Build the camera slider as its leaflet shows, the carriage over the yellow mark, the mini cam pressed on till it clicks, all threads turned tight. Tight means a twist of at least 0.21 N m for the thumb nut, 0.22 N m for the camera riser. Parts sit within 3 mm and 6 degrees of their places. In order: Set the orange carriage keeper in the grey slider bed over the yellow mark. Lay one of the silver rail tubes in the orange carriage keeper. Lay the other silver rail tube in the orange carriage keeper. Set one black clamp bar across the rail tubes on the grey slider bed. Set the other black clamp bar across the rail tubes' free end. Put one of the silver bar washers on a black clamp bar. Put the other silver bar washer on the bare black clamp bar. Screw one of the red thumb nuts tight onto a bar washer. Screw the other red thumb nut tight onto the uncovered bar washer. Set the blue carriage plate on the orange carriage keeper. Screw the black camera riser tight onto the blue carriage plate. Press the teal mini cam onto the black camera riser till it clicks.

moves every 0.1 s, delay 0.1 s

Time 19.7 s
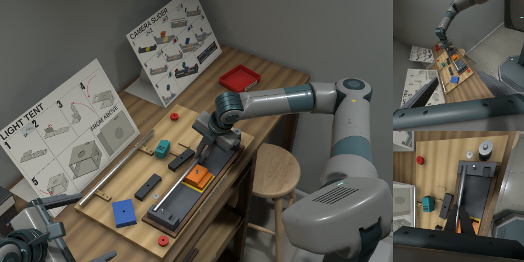C544 R501781507471594517579534450010e606716502 L445709394541562566555541427128e418728290

R501501498501500499500
hold
hold
hold
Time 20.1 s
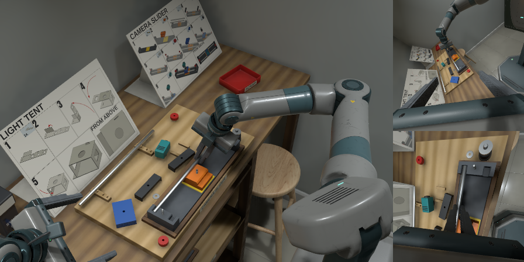C544 R501781506471594518580534450010e605717502 L445709394541562566555541427128e418728290

R501500499501500500511
hold
hold
R500499499500500500500
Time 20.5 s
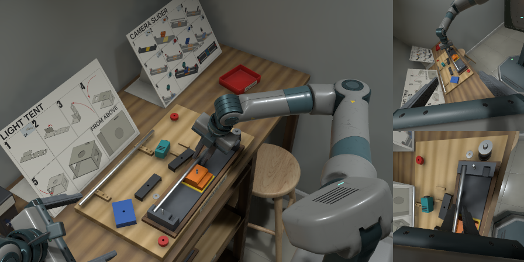C544 R501782506471594518580534450021e605717502 L445709394541562566555541427128e418728290

hold
hold
hold
R503491497
R504483496
